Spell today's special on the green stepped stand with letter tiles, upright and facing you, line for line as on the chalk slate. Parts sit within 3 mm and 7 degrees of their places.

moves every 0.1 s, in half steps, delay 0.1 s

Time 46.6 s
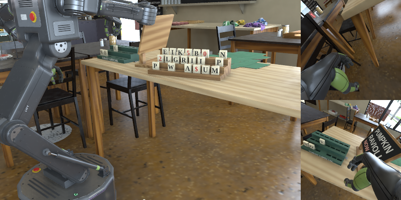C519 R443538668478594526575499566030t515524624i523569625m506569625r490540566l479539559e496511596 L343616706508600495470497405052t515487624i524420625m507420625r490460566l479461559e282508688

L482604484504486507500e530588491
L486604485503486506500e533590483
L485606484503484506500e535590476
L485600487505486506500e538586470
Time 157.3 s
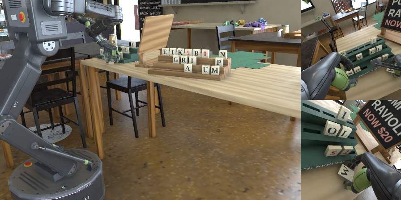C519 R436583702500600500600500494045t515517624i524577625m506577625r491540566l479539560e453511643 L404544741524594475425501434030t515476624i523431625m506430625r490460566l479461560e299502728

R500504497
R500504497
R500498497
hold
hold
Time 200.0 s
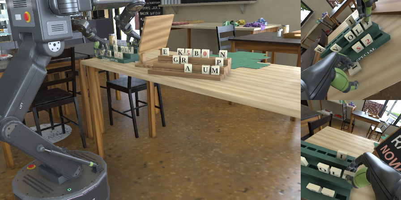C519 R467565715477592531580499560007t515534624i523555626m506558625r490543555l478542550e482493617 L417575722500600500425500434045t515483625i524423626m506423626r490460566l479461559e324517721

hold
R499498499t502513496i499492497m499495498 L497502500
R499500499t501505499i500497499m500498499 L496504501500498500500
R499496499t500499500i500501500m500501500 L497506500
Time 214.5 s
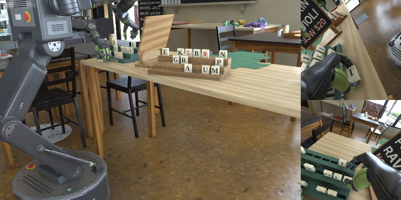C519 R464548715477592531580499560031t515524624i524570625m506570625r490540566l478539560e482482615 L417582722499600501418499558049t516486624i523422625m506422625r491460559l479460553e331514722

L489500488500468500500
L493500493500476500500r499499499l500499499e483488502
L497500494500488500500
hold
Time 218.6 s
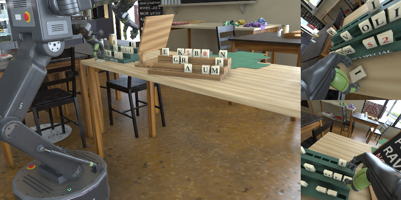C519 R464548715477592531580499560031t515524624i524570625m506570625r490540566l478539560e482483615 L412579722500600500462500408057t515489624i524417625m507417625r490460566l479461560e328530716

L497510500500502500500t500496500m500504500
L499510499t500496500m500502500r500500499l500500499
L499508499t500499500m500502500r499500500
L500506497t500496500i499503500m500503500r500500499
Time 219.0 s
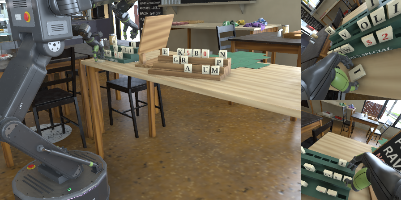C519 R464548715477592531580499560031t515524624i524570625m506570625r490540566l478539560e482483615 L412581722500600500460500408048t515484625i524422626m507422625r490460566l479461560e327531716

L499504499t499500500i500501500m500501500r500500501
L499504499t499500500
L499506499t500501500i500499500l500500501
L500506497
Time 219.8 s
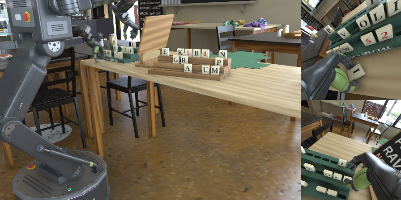C519 R464548715477592531580499560031t515524624i524570625m506570625r490540566l478539560e482483615 L412583722500600500460500408045t515483624i524423625m507423625r490460567l479461560e327531715

hold
hold
L500498497t500495500i500505500m500505500
hold
Lt500495500i500505500
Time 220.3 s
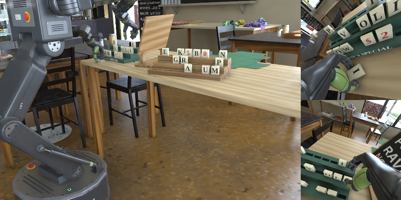C519 R464548715477592531580499560031t515524624i524570625m506570625r490540566l478539560e482483615 L412583722500600500460500408042t515482624i524425626m507425625r490460566l479461560e327531715

Lt500496500i500505500m500505500
Lt500496500i500505500
Lt500496500i500506500m500505500
Lt500499500i500501500m499500500
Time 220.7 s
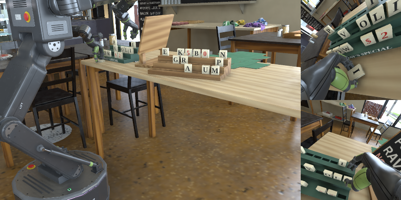C519 R464548715477592531580499560031t515524624i524570625m506570625r490540566l478539560e482483615 L412583722500600500460500408034t515479625i524431626m507431625r490460566l479461560e327531715

Lt500492498i500503499m499503499r500500499l500500499
Lt501485497i499506498m500505498r500500497l501500497
Lt502480495i499509497m500508497
R496496498500502503500 L499496499r500500497l501499497
R489490500501506510500 L499494499i499510497m499509497r500500497l501500497
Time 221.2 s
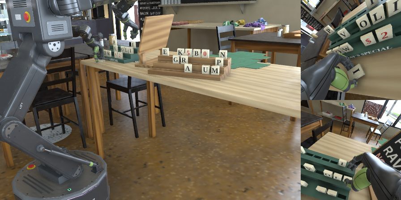C519 R464548715477592531580500560031t515524624i524570625m506570625r490540566l478539560e482483615 L412583722500600500460500408031t515477624i524431625m506431625r490460563l479461557e327531715

R482486501502512517500 L499490499i499510498
R476484501501516524500 L499488499m500509497r500500497l500500498
R472484502500518527500 L501476499501500499500
R472484502502520528500 L503454500500500494500r500499497l500500498
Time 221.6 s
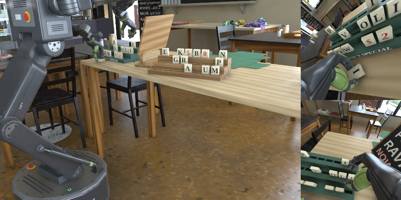C519 R459545716467588535585511552031t515524624i524570625m506570625r490540566l478539560e482483616 L412581722500600500460500408031t515477624i524431625m506431625r490460560l479461554e327531716

R472486502502520528500 L504436502500498486500
R472488502503518527500 L506430503504496475500l500499498
R472490502503518527500 L510436505504496466500
R472492502500520527500 L510448505503496465500r499499499e467492500
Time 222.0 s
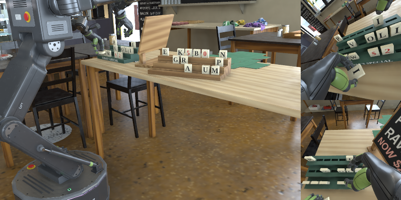C519 R453543717455579542587529539031t515524624i524570625m506570625r490540566l478539560e481484617 L414567723515599502462508408031t515477624i524431625m507431625r491459558l479460552e324528717

R472494502500520527500 L511458506503496465500
R470494503502518528500 L511466506504496463500l500499499
R470498500502518528500 L513472505504496463500r500499499
R470500500502520528500 L513476505504496463500
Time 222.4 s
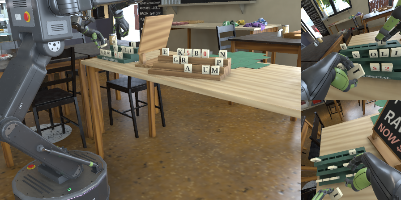C519 R446541719446568550584547527031t515524624i524570625m506570625r490540566l478539560e481486617 L417559725540591506469520407031t515477624i524431625m507431625r490459557l478459552e316528716

R470502500502520528500 L513478505504496463500
R469502502502518528500 L511482503503496465500
R473502500502516526500 L510484505503496468500
R479502501502514520500 L508486503504496472500
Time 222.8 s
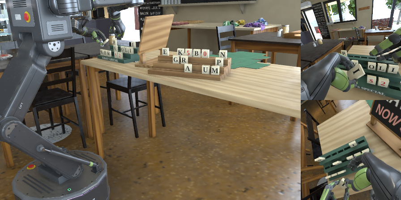C519 R439542720441555559575564516031t515524624i524570625m506570625r490540566l478539560e481490618 L421554727563577509478529407031t515477624i524431625m507431625r490458556l478459551e311532713

R486502500502510514500 L507490502504498480500
hold
hold
R500498497500500500500 L500498497
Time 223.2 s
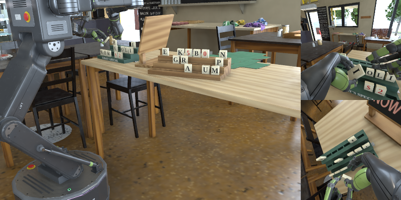C519 R437542720440549563570570512031t515524624i524570625m506570625r490540566l478539560e481493618 L422552727571569511483533407031t515477624i524431625m507431625r490458556l478459551e309535711

hold
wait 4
R490510501500504500500t500505500i500496500m500496500
R479520506500508500500
R473526509t500505500i500496500m500496500
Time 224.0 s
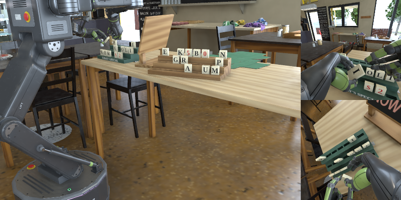C519 R435544721441550564570570510027t515526624i524568625m506568625r490540566l478539560e480493619 L422552727571569511483533407031t515477624i524431625m507431625r490458556l478459551e309535711

R473524509t500505500i500496500m500496500
R477520508i500496500m500496500
R486512505t500504500i500496500m500496500
R493504501t500504500i500496500m500495500
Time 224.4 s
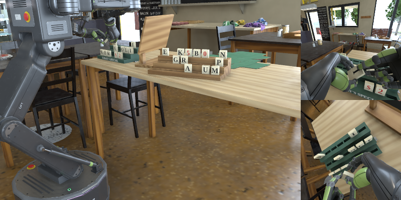C519 R430549723442550565570570509017t515531624i524563625m506563625r490540566l478539560e477496624 L422552727571569511483533407031t515477624i524431625m507431625r490458556l478459551e309535711

Rt500505500i500496500m500496500
Rt500505500i500496500m500495500
R500498497t500499500i500495500m500495500
Ri499495500m501500500
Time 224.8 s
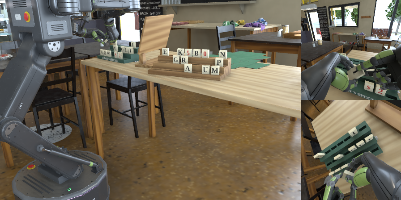C519 R429550724442550565570570509010t515534625i524559625m506559625r490540566l478539560e477497625 L422552727571569511483533407031t515477624i524431625m507431625r490458556l478459551e309535711

Rt501509497i499498499m500498498r500500499
Rt502518494i499497498m500496497r500500497l501500497
Rt502523492i498494497m499492496
Rt502520493i498492497m499491496r500500497
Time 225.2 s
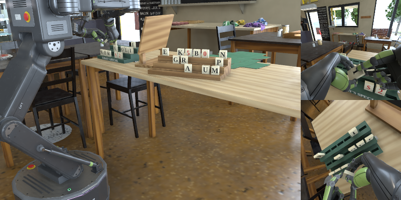C519 R429550724442550564570570509008t515535624i524558625m506558625r490540565l479539559e477497625 L422552727571569511483533407031t515477624i524431625m507431625r490458556l478459551e309535711

Rt502518494r500500497l501500497
Rr500500497
Rr500500497
Rr500500497l500500498 Lt501486497i499508498m500507498r500499500
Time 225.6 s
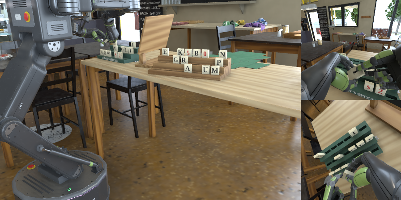C519 R429550724442550564570570509007t515536624i523558625m506558625r490540561l479539555e477497625 L422552727571569511483533407031t515477624i524431625m507431625r490458556l478459551e309535711

Lt500495499i500503499m500502499
Lt500501500i500499500m500499500r500501500
Rt502518494r500501498l500501498 Lt500503500i500497500m500497500r500501500
Lt500505500i500495500m500495500
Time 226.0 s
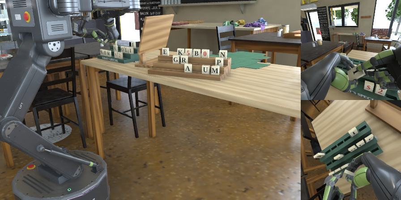C519 R429550724442550564570570509007t515536624i523558625m506558625r490540559l479539553e477497625 L422552727571569511483533407034t515479624i524430625m507430625r490458556l478459551e309535711

Lt500506500i500492500m500493500r500500503l500500503
Rr499501499l500501499 Lt500504500i500494500m500495500r500501504l500501503
Lt500501500i500497500r500501508l501502506
L497498497
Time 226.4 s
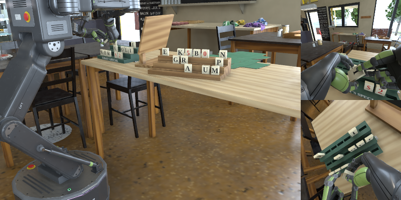C519 R429550724442550565570570509007t515537624i523559625m506558625r490541557l478541551e477497625 L422552727571569511483533407046t515484624i524423625m507423625r490459560l478459554e309535711

Rt501517494r500502499l500501500 L489496500m499500500l500500503e490490504
R500496497 L476494503r500500502l500500502e476482503
R503488497499494493500 L459490508498506504500l500500502e455464504
R507482499499488484500 L447488517497514511500r500500501
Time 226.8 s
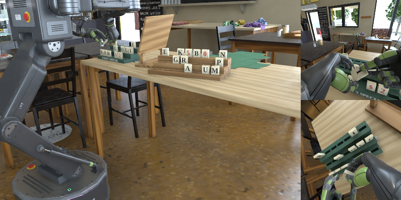C519 R430549723442550564571570510007t515537624i523558625m506558625r490543556l478542551e477497625 L418552728571570511482533407046t515484624i524423625m506423625r490460565l478461558e306533711

R511478503499484479500 L448488524498520518500
R515476508498480474500 L457490524498522521500
R519478512498478472500e485464516 L465490524495524521500
R521484516498478472500e482468519 L469488523495524521500
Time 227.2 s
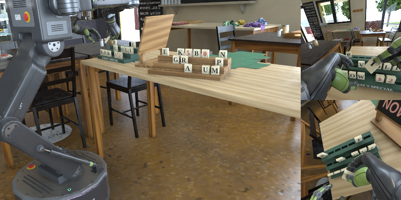C519 R432545725443561556580557519007t515537624i523558625m506558625r490543556l478542551e476492626 L408550733561579499464527411046t515484624i524423625m506423625r490460566l479461559e294520712

R522486521498478472500e482482519 L472488523496524523500
R522490523497478473500 L474490522496524523500
R522494526497478473500 L477490522496526523500
R520496528498478472500 L478490520495526521500
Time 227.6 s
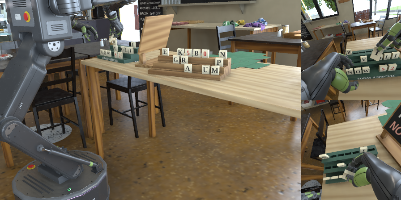C519 R437544730449573545586540532007t515537624i523558625m506558625r490543556l478542551e472487630 L401549738547588487445517418046t515484624i524423625m506423625r490460566l479461559e290509713

R519500526498478472500 L478492520495524521500
R518502525498478472500 L481492518498524521500
R516504523500478473500 L485492514498522518500
R516506520500478473500 L488492508498516513500
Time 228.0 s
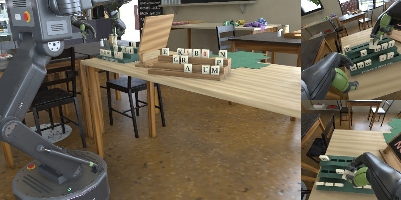C519 R442545736459584535586522547007t515537624i523558625m506558625r490543556l478542551e467486634 L396548743529593478430505429046t515484624i524423625m506423625r490460566l479461559e291505715

R512510519498478472500 L494494503498510507500
R508512514498478472500t500517493
R505512509498480474500
R503514503499484479500
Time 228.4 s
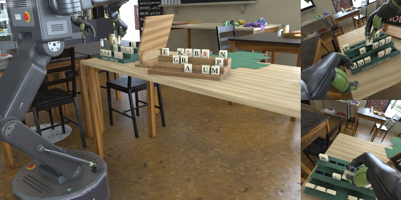C519 R445548740472592528579505561007t514537624i523558625m506558625r490543556l478542551e463486638 L395547744524594475425501434046t515484624i524423625m506423625r490459566l479461559e293504716

R500530500500490489500
R500548497502496496500
R500548497
R500534497
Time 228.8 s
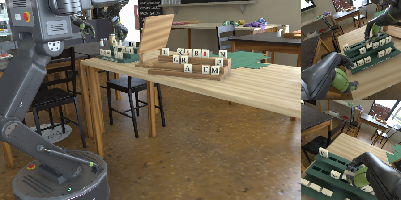C519 R445556740478594526575499566007t514536624i523558625m506558625r490543556l478542551e461489640 L395547744524594475425501434046t515484624i524423625m506423625r490460566l479461559e293504716

R500516497
hold
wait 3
R502496496
hold
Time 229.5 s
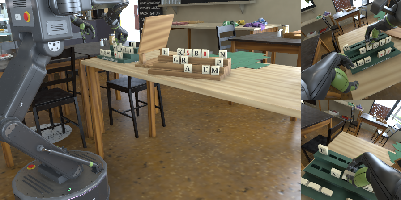C519 R445560741478594527575499566007t514536624i523558625m506558625r490543556l478542551e460492640 L395547744524594475425501434046t515484624i524423625m506423625r490460566l479461559e293504716

hold
hold
R499498496501500499500
R495500494503500494500
R492504491504500493500
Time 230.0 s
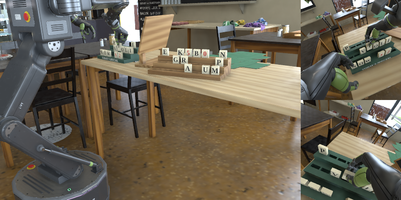C519 R445560740479594527576498565007t514536624i523558625m506558625r490543556l478542551e461492640 L395547744524594475425501434046t515484624i524423625m506423625r490460566l479461559e293504716

R495506494 L500498497
R501508499
R503508500
R501508499
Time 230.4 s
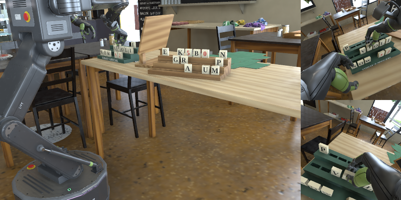C519 R444562740481594529575495565007t514536624i523558625m506558625r490543556l478542551e460493640 L395547744524594475425501434046t515484624i524423625m506423625r490460566l479461559e293504716

R500508497
R499508496t500516494i499491496
R499504496
hold
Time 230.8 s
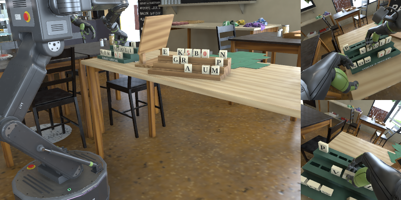C519 R444564740481594529575495565007t514536624i524558625m506558625r490543556l478542551e460494641 L395547744524594475425501434046t515484624i524423625m506423625r490460566l479461559e293504716

hold
R500500497t500510497i499495499m500495498
Rt500501500i500499500m500499500
R500494497t500498500i500502500m500502500
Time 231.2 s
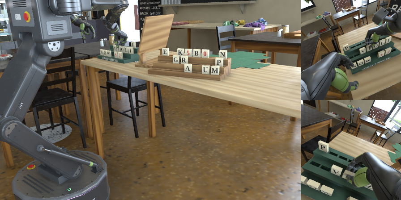C519 R444564740481594529575495565008t514536624i524558625m506558625r490543556l478542551e460494641 L395547744524594475425501434046t515484624i524423625m506423625r490460566l479461559e293504716

R500484497t500496500i500504500m500504500
R500470497t500491500i500510500m500509500r500499502l500499501
R500460492t501490500i500510500m500510500r500498504l501498503 L503498494
R501450469500494500500t501493500i500507500m500507500r500499503l501498506 L512496481501496501500
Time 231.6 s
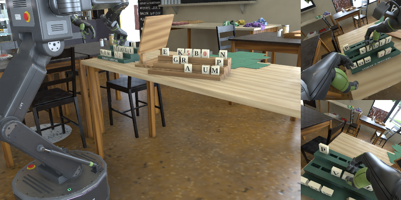C519 R444560740481594529575495565021t514529624i524565625m506565625r490542557l478541552e460493641 L395547744524594475425501434046t515484624i524423625m506423625r490460566l479461559e293504716

R502446446500488500500r500499506l500500504 L522494465501492501500
R503454424500486503500l500499503 L533494450500488500500
R503468410499484501500r500499505l500500502e556460434 L540496441500486500500
R503480404499484501500e550466434 L543496435500484500500
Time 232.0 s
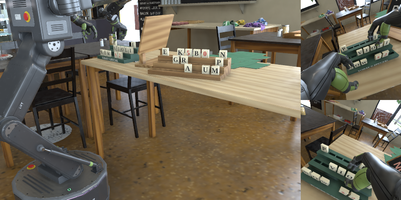C519 R444550727478594527570495571030t514524624i524569625m506570625r490541563l478540557e470484632 L400547736525594476430501429046t515484624i524423625m506423625r490460566l479461559e295505717

R501486401497486503500r500500502l501500502 L542496436500484500500
R501490401497484503500 L540496438500484500500
R501492401497484503500r500500501 L542498436500484500500e556510516
R503494401499484501500 L545498436501486501500
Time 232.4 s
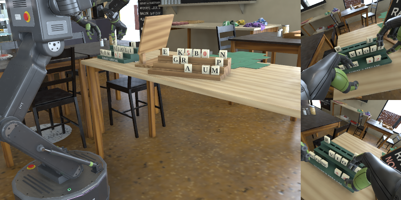C519 R445548706474594523561497579030t514524624i524569625m506570625r490540566l479539559e481478616 L409547723528594479439500421046t515484624i524423625m506423625r490460566l479461559e303508719

R502496400499484501500l500500501 L543496438501486501500
R502498400497484503500 L542498436500484500500
R500498404496486501500 L542498436500486500500
R500498415497488500500e515494423 L536498445500488500500
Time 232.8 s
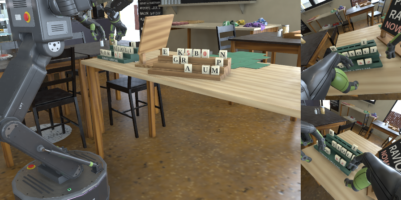C519 R445547685471594519552498586030t514524624i524569625m506570625r490540566l479539560e488477597 L419547709529594483449500414046t515484624i524423625m506423625r490460566l479461559e318511722

R501500431499488501500e509496434 L528498454500490500500
R499500460 L516498474500494500500
hold
hold
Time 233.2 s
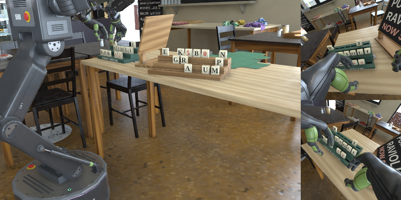C519 R446547672469594517546499589030t514524624i524569625m506570625r490540566l479539560e491477583 L425547701530594485454500411046t515484624i524423625m506423625r490460566l479461559e331513722

hold
hold
hold
hold
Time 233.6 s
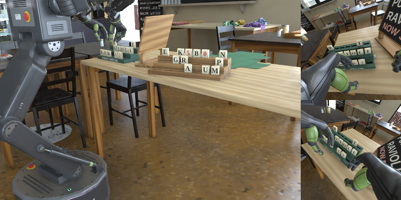C519 R445547673469594517546500589030t514524624i524569625m506570625r490540566l479539560e491477583 L424547702530594484454500411046t515484624i524423625m506423625r490460566l479461559e331513722

hold
hold
B500498500
B499493499
B497485499
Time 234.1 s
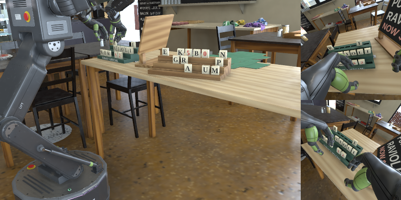C519 R446547673469594516546500589030t514524624i524569625m506570625r490540566l479539560e491477583 L425547702530594484454500411046t515484624i524423625m506423625r490460566l479461559e331513722

B496476498
B495468498
B493462497
L502498496 B492456497
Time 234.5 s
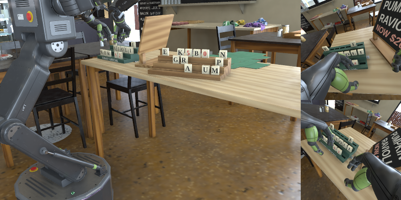C519 R454547663469594517547500588030t514524624i524569625m506570625r490540566l479539560e497477574 L433547693530594484453500412046t515484624i524423625m506423625r490460566l479461559e339513715

B491450496
B491445496
B490442496
B490439496
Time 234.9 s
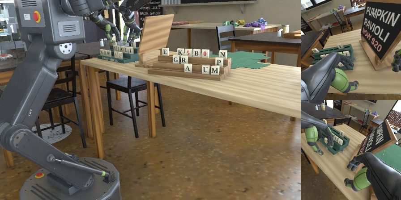C519 R467547648470594517548500588030t514524624i524569625m506570625r490540566l479539560e511477557 L446547677530594484452500412046t515484624i524423625m506423625r490460566l479461559e354513699

B489437495
B489436495
B489437495
B489438496
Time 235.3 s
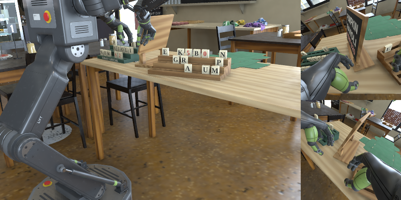C519 R489547622470594518549500587030t514524624i524569625m506570625r490540566l479539560e529477534 L469547652530594483451500413046t515484624i524423625m506423625r490460566l479461559e374513678

B490441496
B491444496
B491448496
B492453496
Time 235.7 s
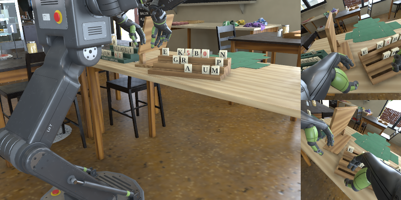C519 R507547601470594518550499586030t514524624i524569625m506570625r490540566l479539560e546477512 L487547631529594483450500414046t515484624i524423625m506423625r490460566l479461559e392513658

B493459497
B494466497
B495473498
B497481499
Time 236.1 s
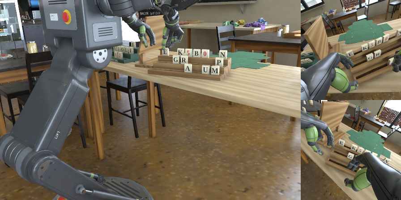C519 R518547586470594518551499586030t514524624i524569625m506570625r490540566l479539560e557477496 L499547616529594483449500414046t515484624i524423625m506423625r490460566l479461559e405513644

B498489499
hold
hold
R515490513 L510490507t500498500i500503500m500502500 B500500500
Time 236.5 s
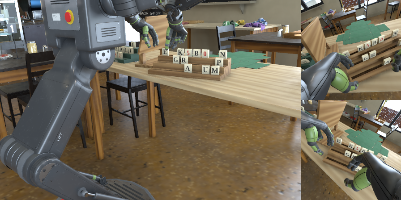C519 R521547583470594518551500586030t514524624i524569625m506570625r490540566l479539560e561477491 L501547613529594483449500414046t515484624i524423625m506423625r490460566l479461559e409513639

R539482527 L529480514t500495500i500505500m500504500
R562482538 L547480521i500505500m500504500
R573488546 L558484527t500495500i500505500m500504500
R577490554e493482531 L561490533t500496500m500504500
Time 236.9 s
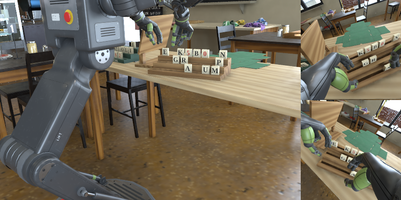C519 R531545590470594518551500586030t514524624i524569625m506570625r490540566l479539560e560475492 L509544617529594482449500414037t515479624i524428625m506427625r490460566l479461559e413512639

R579492555 L561492533t500499500m500501500
R579492555499498499500 L560494535t501492498i499504499m500503499r500500499l500500499
R576496552 L561494533t500497500i499502500m500501500r500501500l501500500e543490490
R576496552 L561496533t500492498i499505499m500504499r500500498l500500499e546490487
